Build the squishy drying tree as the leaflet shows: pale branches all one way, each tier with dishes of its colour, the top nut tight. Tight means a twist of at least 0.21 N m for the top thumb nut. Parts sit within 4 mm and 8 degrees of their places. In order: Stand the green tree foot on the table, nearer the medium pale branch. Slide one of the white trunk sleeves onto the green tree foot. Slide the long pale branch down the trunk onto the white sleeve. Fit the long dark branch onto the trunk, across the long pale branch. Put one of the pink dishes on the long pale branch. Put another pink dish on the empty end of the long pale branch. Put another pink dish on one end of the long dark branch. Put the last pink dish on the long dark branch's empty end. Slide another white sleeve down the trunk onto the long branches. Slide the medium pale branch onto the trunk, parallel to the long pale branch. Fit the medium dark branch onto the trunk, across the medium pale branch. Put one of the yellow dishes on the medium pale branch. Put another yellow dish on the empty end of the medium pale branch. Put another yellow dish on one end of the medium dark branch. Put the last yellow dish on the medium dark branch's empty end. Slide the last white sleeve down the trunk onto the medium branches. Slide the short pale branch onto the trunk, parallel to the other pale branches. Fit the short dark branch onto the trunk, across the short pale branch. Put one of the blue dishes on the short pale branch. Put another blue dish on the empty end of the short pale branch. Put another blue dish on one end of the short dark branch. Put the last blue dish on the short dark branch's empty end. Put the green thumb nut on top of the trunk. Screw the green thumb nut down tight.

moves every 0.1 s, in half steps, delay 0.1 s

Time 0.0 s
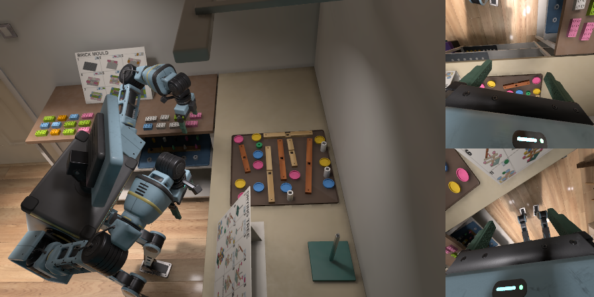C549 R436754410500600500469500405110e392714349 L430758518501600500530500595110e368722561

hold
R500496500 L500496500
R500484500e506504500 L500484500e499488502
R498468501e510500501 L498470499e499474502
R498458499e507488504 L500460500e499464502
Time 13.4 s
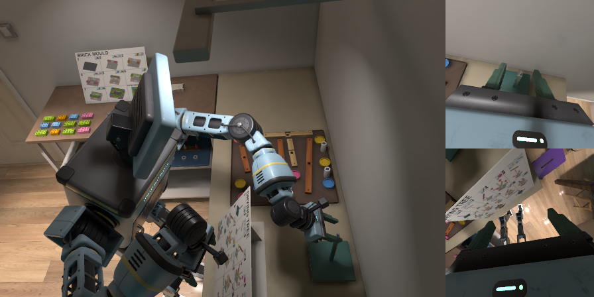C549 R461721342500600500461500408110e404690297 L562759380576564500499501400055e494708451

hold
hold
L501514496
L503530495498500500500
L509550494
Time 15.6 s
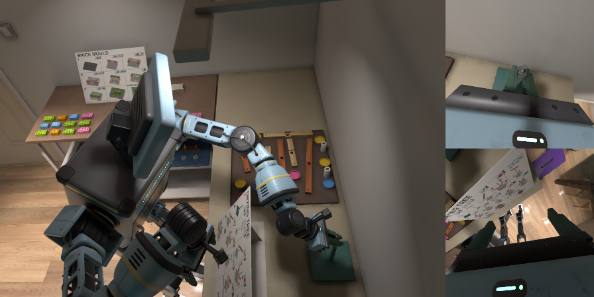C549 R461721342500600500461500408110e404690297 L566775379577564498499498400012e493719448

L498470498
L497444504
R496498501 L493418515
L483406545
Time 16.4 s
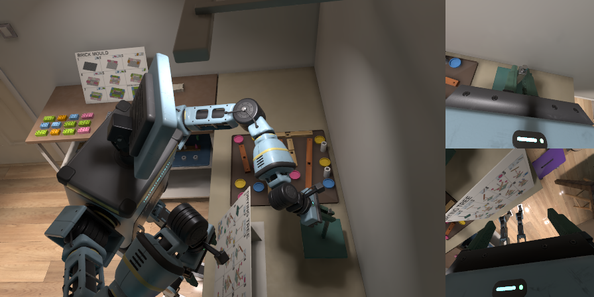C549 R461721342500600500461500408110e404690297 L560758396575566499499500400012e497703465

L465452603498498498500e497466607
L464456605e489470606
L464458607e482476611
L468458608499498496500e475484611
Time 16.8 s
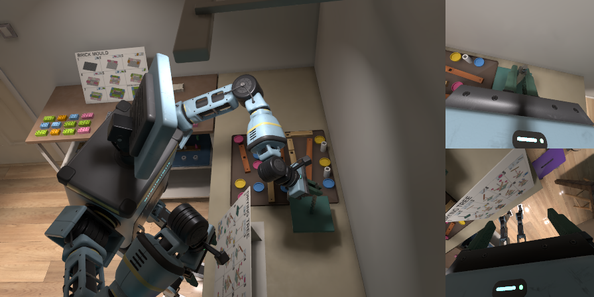C549 R462721342500600500461500408110e404690297 L553753419574567500499500400012e497697489

L468462608e468488608
L468464608e462498609
L470464606e453502609
L470466606e450524608
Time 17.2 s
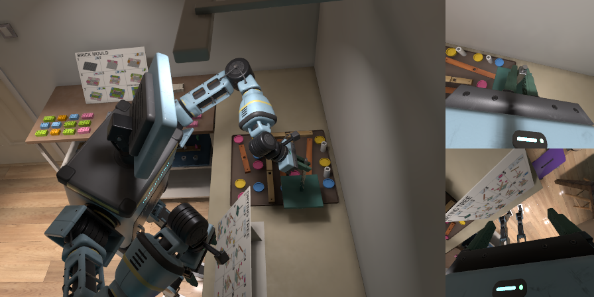C549 R462721342500600500461500408110e404690297 L547749443574567500500501400012e491696513

L470468606498498498500e446546607
L474470607e436550605
L477472605e429558598
L477472605497500493500e421566590
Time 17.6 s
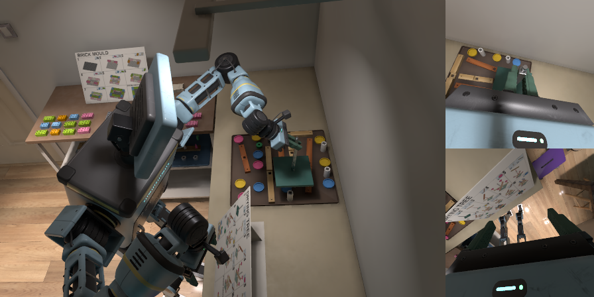C549 R461721342500600500461500408110e404690297 L542746466574567501501501400012e479704536

L476474607e412562582
L478476608
L479478606
L479482606
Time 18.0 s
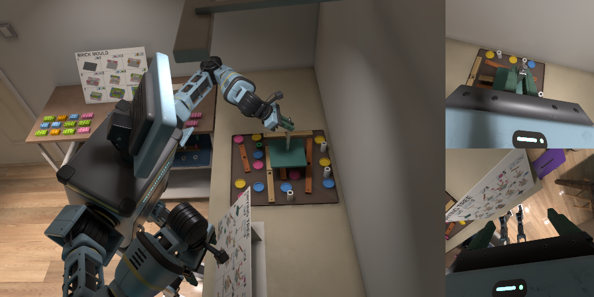C549 R461721342500600500461500408110e404690297 L539745491575566500500500400012e460718554

L481482606
L482482609e413558527
L484484607e423552517
L484488607e429548510
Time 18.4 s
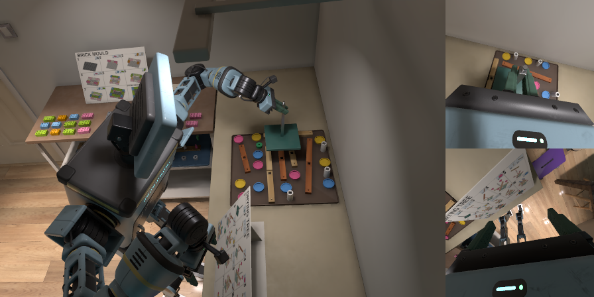C549 R461721342500600500461500408110e404690297 L535745515575566500500500400012e440731562

L484488607e436538505
L484490607499500496500e443534501
L484494607e447530499
L484494607e458522498
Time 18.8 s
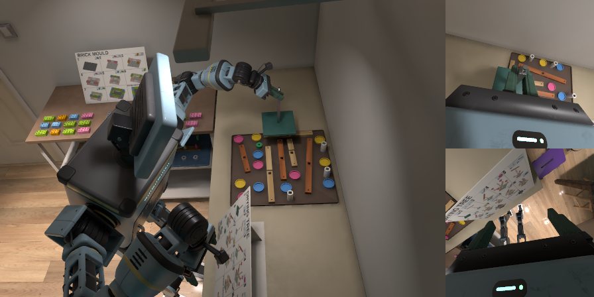C549 R461721342500600500461500408110e404690297 L533747539576565500500499400012e426740564

L483496605e466518497
L483502605e472518496
L483504605501498496500
L479508604
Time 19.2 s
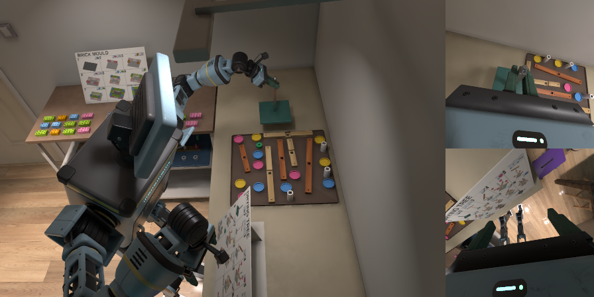C549 R461721343500600500461500408110e404690297 L531751563576565500500499400012e418745563

L475512601e486508497
L470520596e491512496
L468524589e493512496
L465526574500498500500e489512496
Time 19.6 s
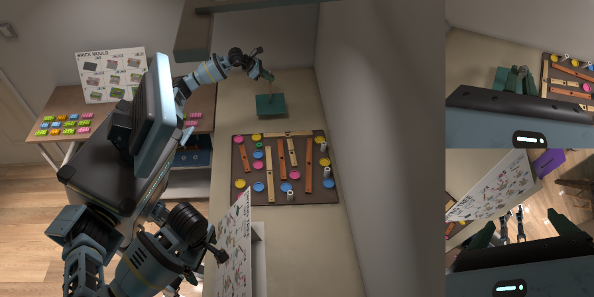C549 R461721343500600500461500408110e404690297 L526759586577564500500500400012e415747562

L461526560e484502499
L463518540500498500500e479490502
L469508524e481490502
L479496512500498500500
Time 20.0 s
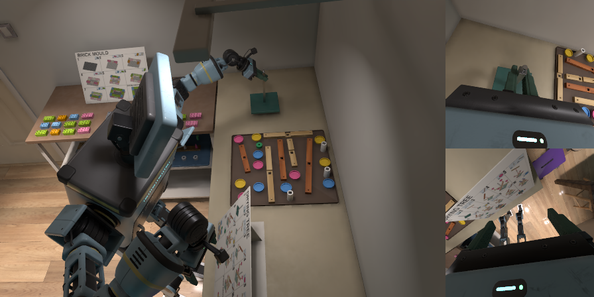C549 R461721343500600500461500408110e404690297 L519768599577564502502500400012e411749561

L487490503
hold
L495480497
hold
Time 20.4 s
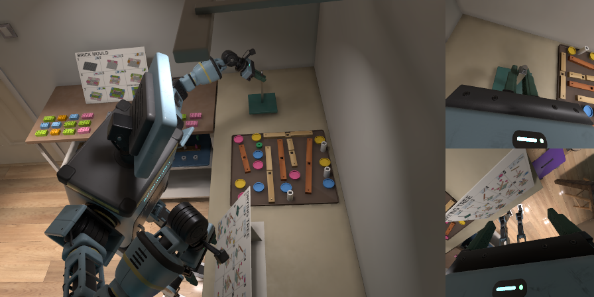C549 R461721343500600500461500408110e404690297 L518770600576565502502500400012e410748561

hold
hold
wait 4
L493478496
L493474496
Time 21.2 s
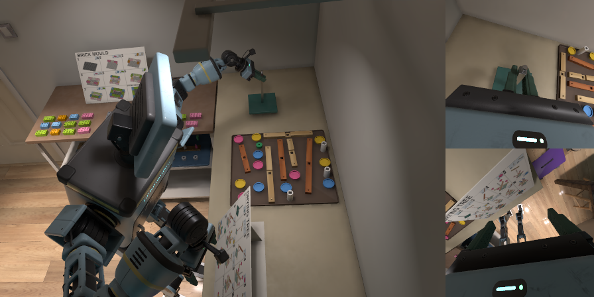C549 R461721343500600500461500408110e404690297 L518770600576565502502500400012e410749561

L493474496
hold
L495480497501500496500
hold
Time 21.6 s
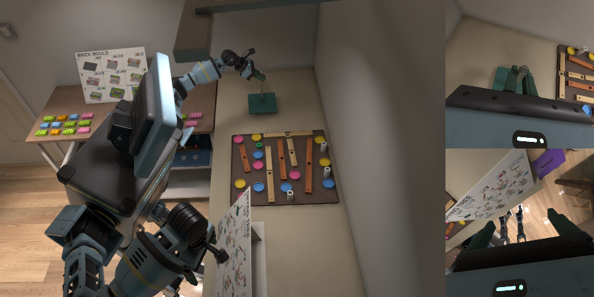C549 R461721343500600500461500408110e404690297 L517769600576565502502500400012e410748561

hold
L495488497
L495498497
L494506499
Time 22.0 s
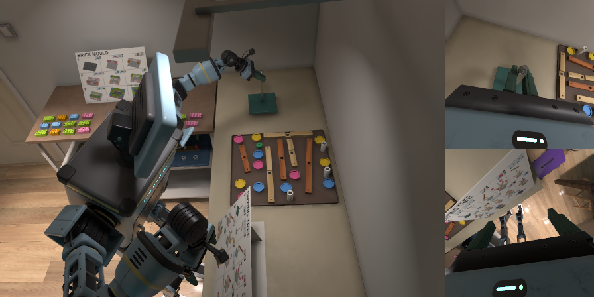C549 R461721343500600500461500408110e404690297 L517770600577564502502500400012e409749561

L494506499
L492502498
L493498496
L495500497
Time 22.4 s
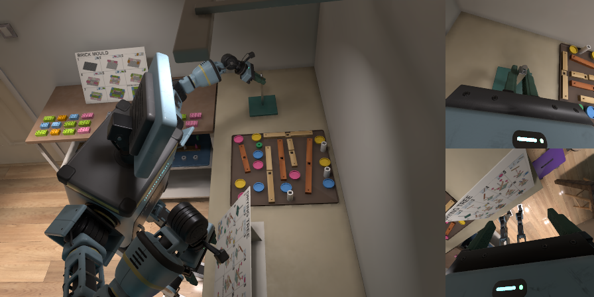C549 R461721343500600500461500408110e404690297 L517774600577564502503500400012e409750561

L496504497
L497506495
L497508495
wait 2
L496488499500500500500
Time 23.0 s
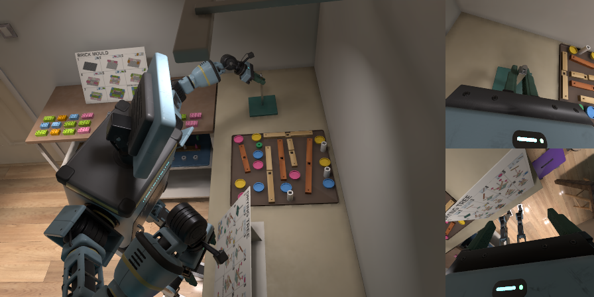C549 R461721342500600500461500408110e404690297 L517774600578563502503499400012e409750561

hold
hold
L496488497
hold
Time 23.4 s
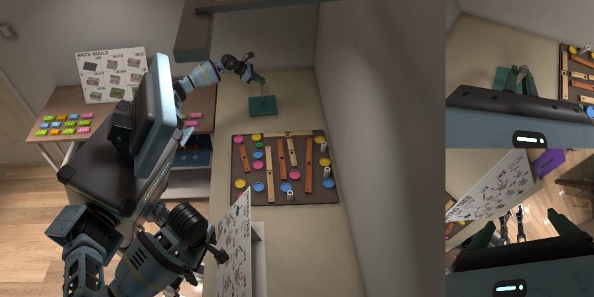C549 R461721342500600500461500408110e404690297 L517774600577563502503499400012e408750561

L495486497
hold
hold
hold
L498500498500500500540
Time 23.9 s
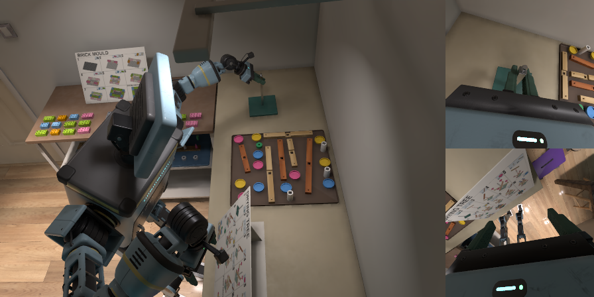C549 R461721343500600500461500408110e404690297 L517774600578563502503499400012e408750561

L501510496502500502540
L497522495501500504540
L496522501
hold
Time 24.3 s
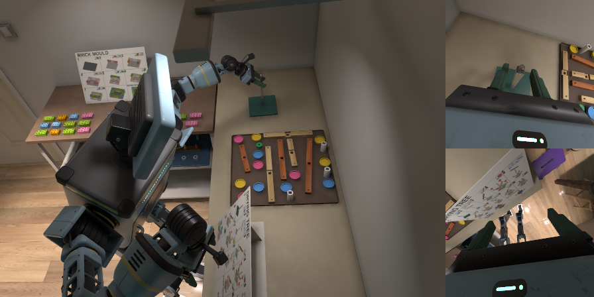C549 R461721342500600500461500408110e404690297 L517776600577564502503500400052e408750561

L498504500500500502500
hold
hold
hold
